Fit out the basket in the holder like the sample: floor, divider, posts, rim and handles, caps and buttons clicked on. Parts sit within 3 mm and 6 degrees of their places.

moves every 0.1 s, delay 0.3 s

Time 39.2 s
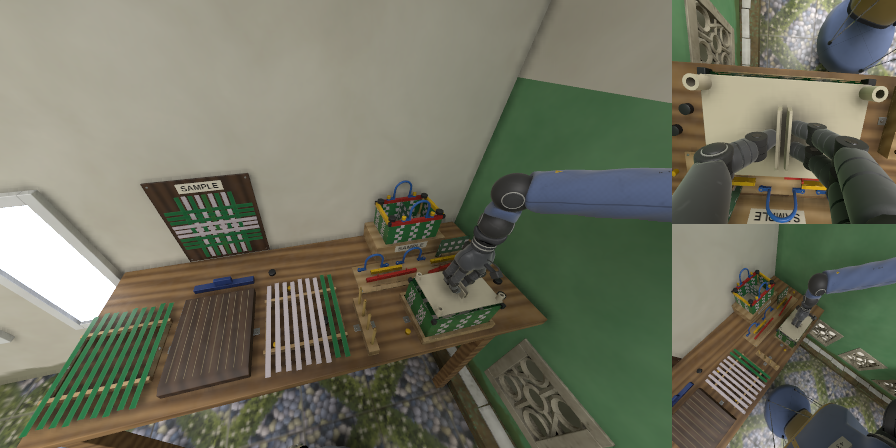C540 R600661360499600500402499480012t500481676i515516678m485516678e674533295

R499500499
R499501499
R498500499
R498500499
R498501499e503511498
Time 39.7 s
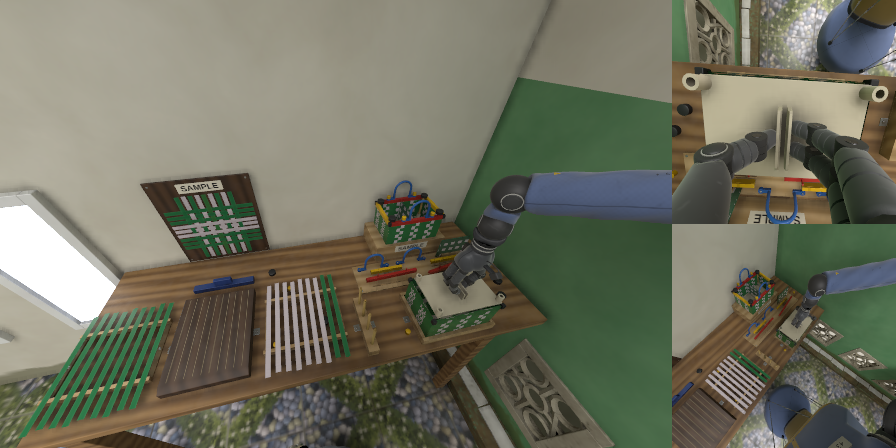C540 R600662360499600500402499480012t500481676i515516678m485516678e674534295

R499502499e504514497
R500502499e503511497
R499502499
R498501499
hold
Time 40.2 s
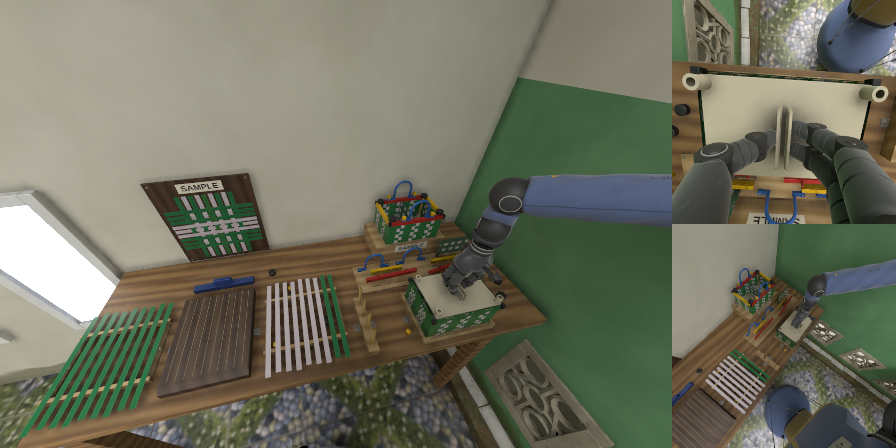C540 R600664360499600500402499480012t500481676i515516678m485516678e675537295

hold
hold
R499510499
R499522499
R500534499
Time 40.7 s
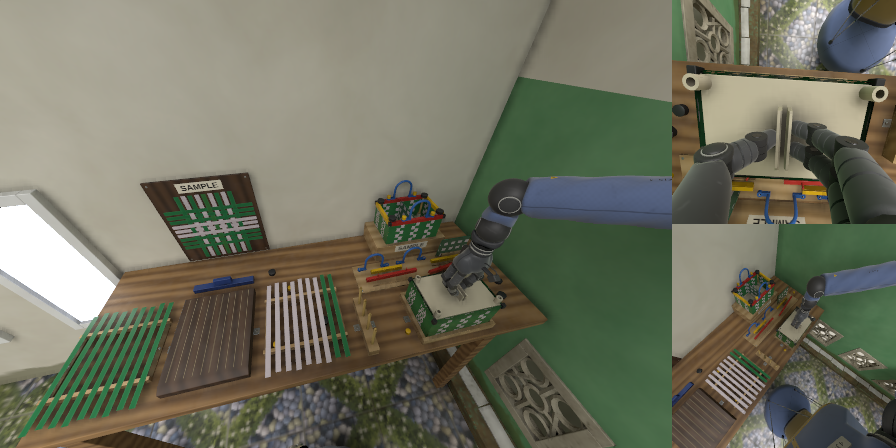C540 R600665360499600500402500480012t500481676i515516678m485516678e675537295

R499539499
R499540498e500528505
R499534499e502528501
R499528498e501521501
R499522498e498514504
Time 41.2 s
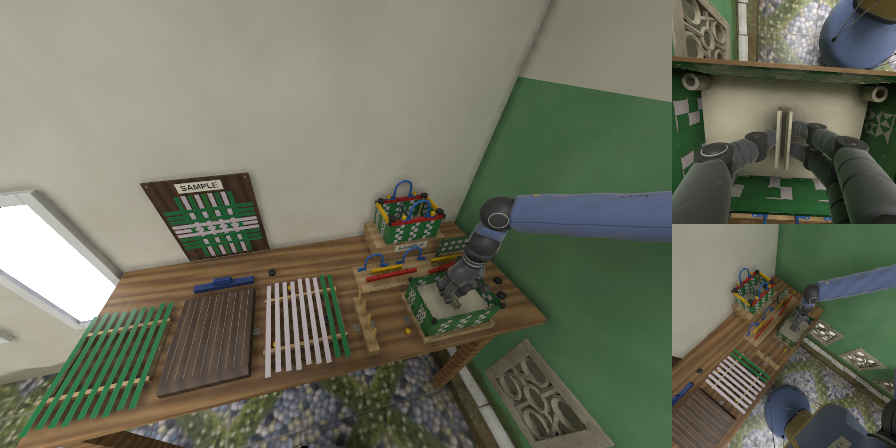C540 R600680360500600500402500480012t500481676i515516678m485516678e674544299

R498515499
R499511499
R499505499
hold
R499498499
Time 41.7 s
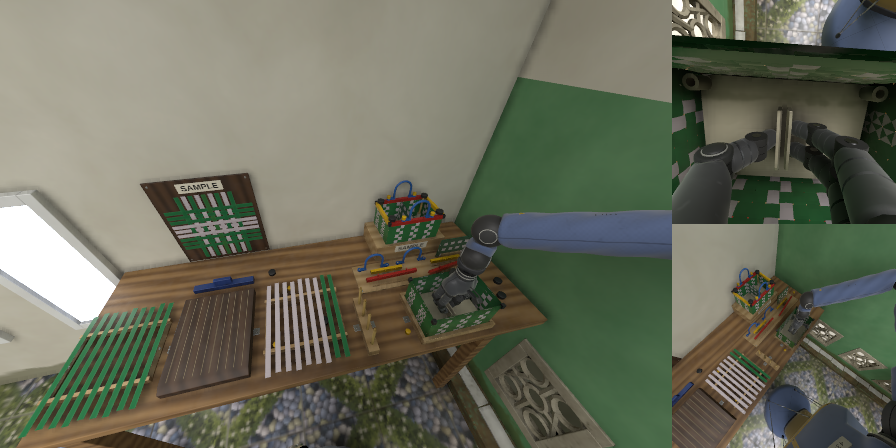C540 R600694360500600500402500480012t500481676i515516678m485516678e673554301

hold
Rt500515494i500489496m500489496
Rt500505498i500496499m500496499
Rt500499500i500501500m500501500
Rt500498500i500502500m500502500
Rt500497500i500503500m500503500
Rt500496500i500504500m500504500
Rt500495500i500505500m500505500
Rt500498500
hold
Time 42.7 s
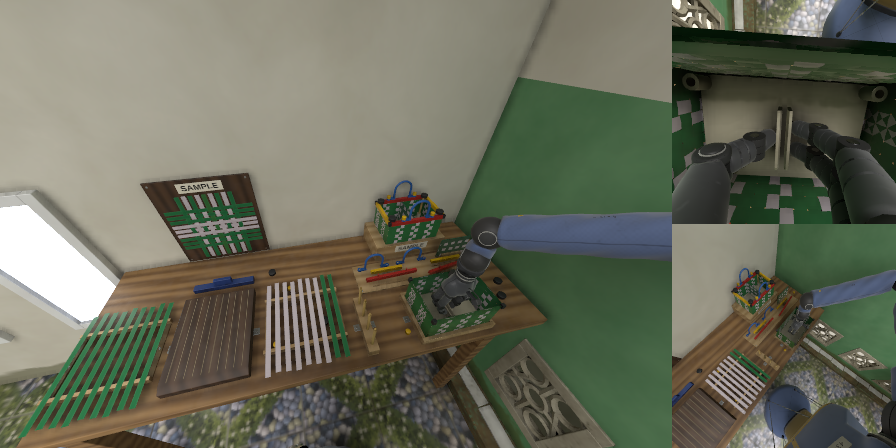C540 R600695360500600500402500480017t500478676i515518678m485518678e673554302

hold
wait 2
R499497499
R499487499
R499474500500501500500
R500459501500505500500e506483489
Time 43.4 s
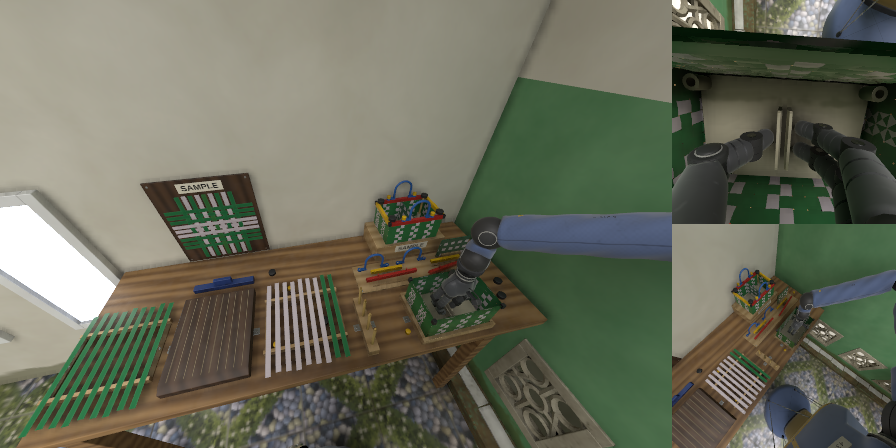C540 R600695360500600500402500480025t500475676i515523678m485523678e673554301

R501450503500510500500e506478488
R503447509500515500500
R506448515500518500500
R509453522499519499500
R511458527499519499500
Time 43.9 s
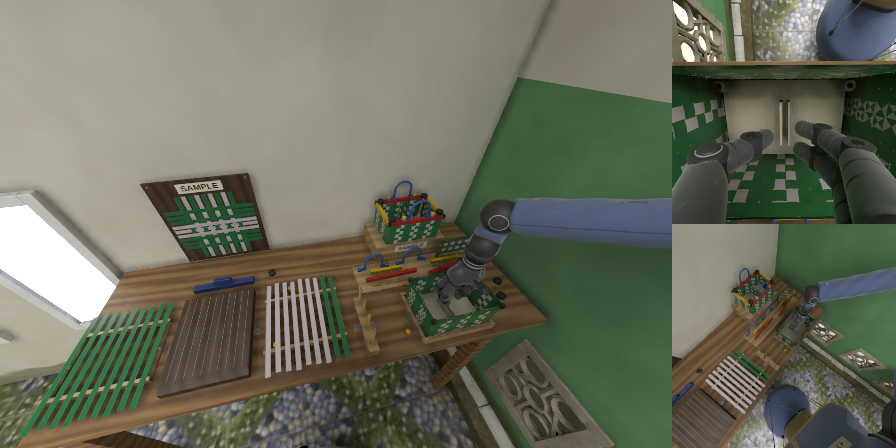C540 R601678361499600501401499489025t500475676i515523678m485523678e675548297

R513463532499520500500e495484505
R515468534500520500500
R516473535500519499500
R516476536500519499500e488480515
R516480537500519499500e486479517
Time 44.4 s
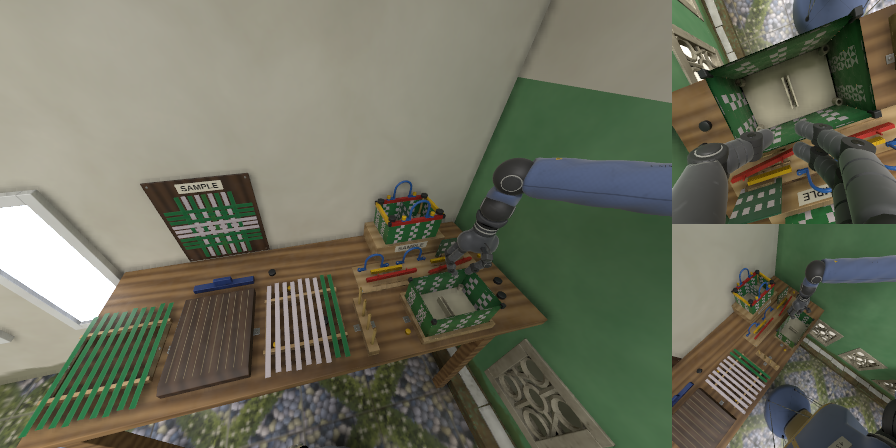C540 R607655374499600500403499524025t500475676i515523678m485523678e675539296

R517481539501519499500e486487518
R517486538500519499500e487497519
R518487539501520500500e486497520
R518490539501519500500
R518493540501519499500
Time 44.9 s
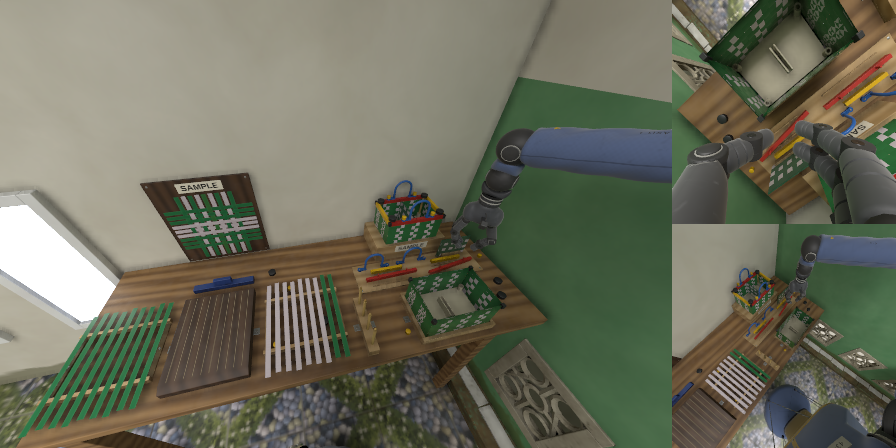C540 R618644396500600500419500559025t500475676i515523678m485523678e668530305

R518499542501519499500
R517505542501519499500
R517515538501519499500e478512529
R515524532501518499500
R512532525501517499500
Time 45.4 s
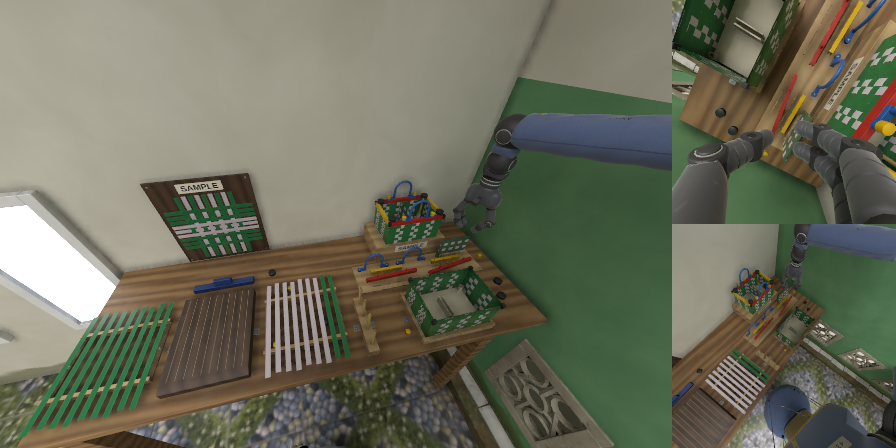C540 R628643418499600500445499583025t500475676i515523678m485523678e659531317

R508538518501516499500
R504538510501514499500
R501534504501511499500
R500525500501508500500e495517507
R499517500501505500500
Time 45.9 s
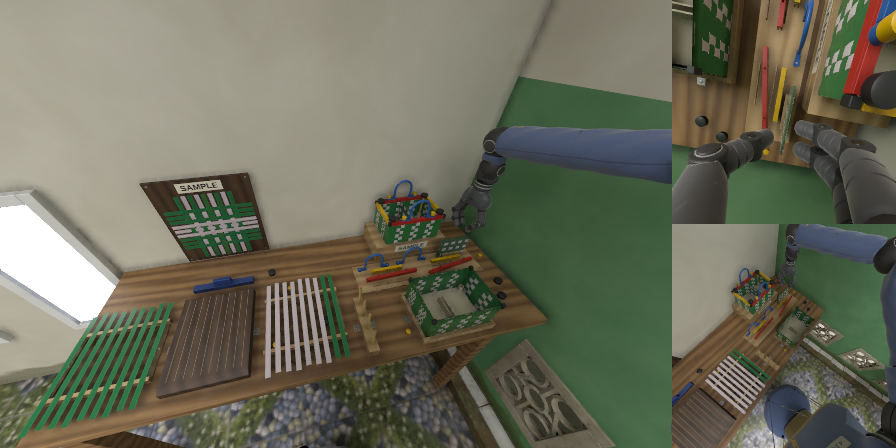C540 R634660431500600500472500596025t500475676i515523678m485523678e651541327

R499507500
R498502499
hold
hold
R498506499500501500500t500503500i500497500m500497500
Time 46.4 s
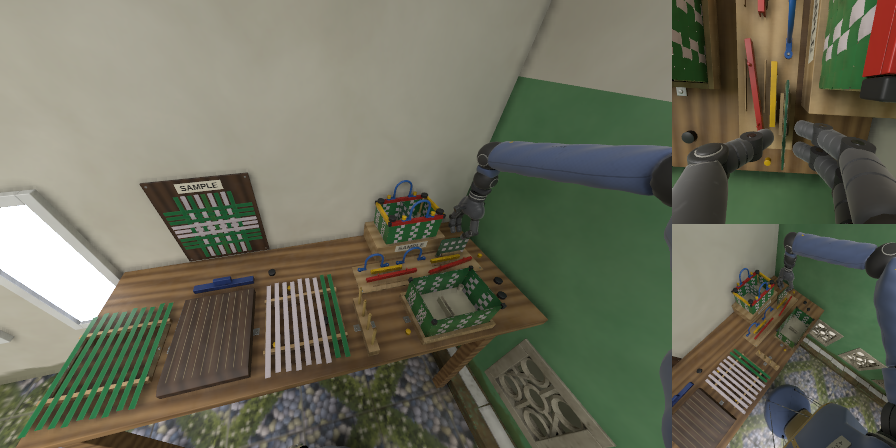C540 R635668431500600500480500598025t500475676i515523678m485523678e650546329

R497514499t500504499i500496499m500496499
R497518499t500502500i500498500m500498500
R497516499t500506498i500495498m500495498
R498512499t500500501i500500501m500501500
R499508498i500501500m500501500
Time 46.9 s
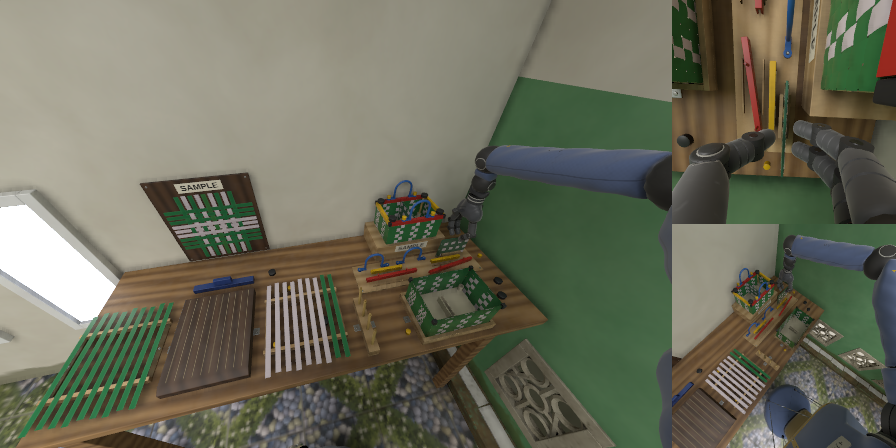C540 R634673431500600500481500598020t500478676i515521678m485521678e650548330

R499503498i500502501m500502501
Ri500501500
hold
hold
hold
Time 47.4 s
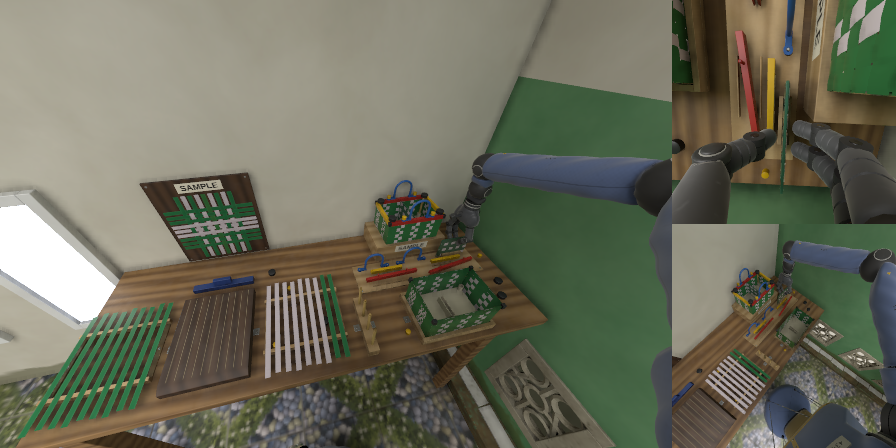C540 R634678431500600500481500598020t500478677i515520678m485521678e649552330

Rt500505500i500496500m500496500
Rt500506500i500495500m500495500
R499498500i500495500m500495500
Rt500506500i500495500m500495500
Rt500506500i500495500m500495500
Rt500506500i500495500m500495500
Rt500503500i500494500m500494500
Rt500505498i500497499m500497499
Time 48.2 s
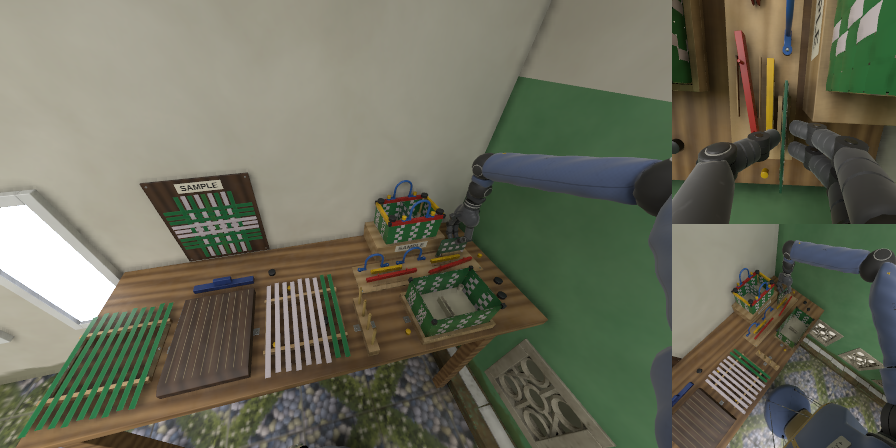C540 R634678432500600500481500598008t500485677i515515678m485516678e649552331

Rt500512494i500492496m500492496
Rt500519490i500487493m500487493
Rt500520490i500485493m500485493
hold
R499497498
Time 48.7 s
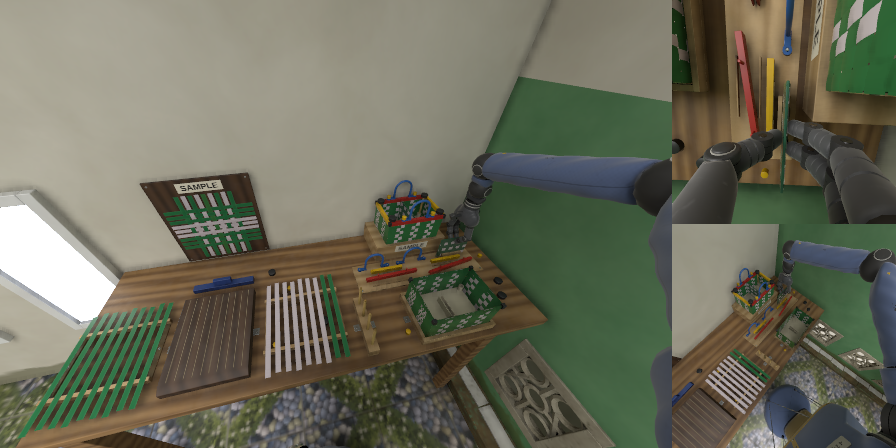C540 R634678432500600500481500598002t500488677i515512679m485513679e649552331

R499491498
R499484499
R499478499
R498478498e496490503
R498484498e496492503
Re496501504
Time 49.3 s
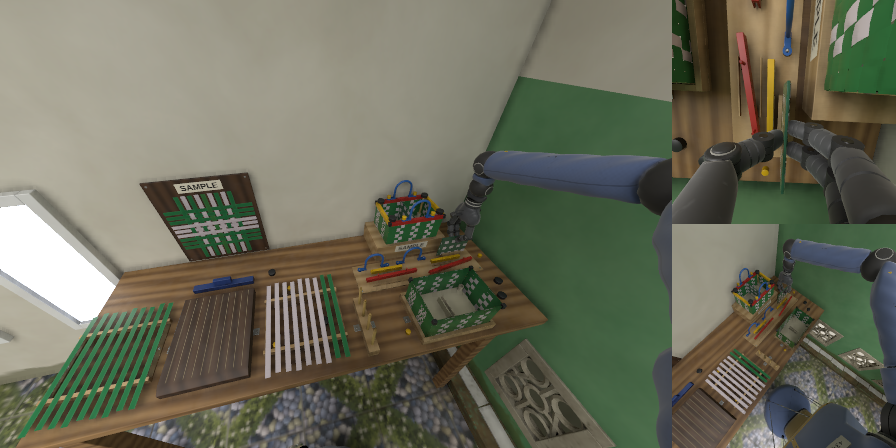C540 R634674432500600500481499598000t500489676i515512678m485512678e650549330

hold
R500499500
R499497499500499500500
R498485498500496500500
R497472496500491500500
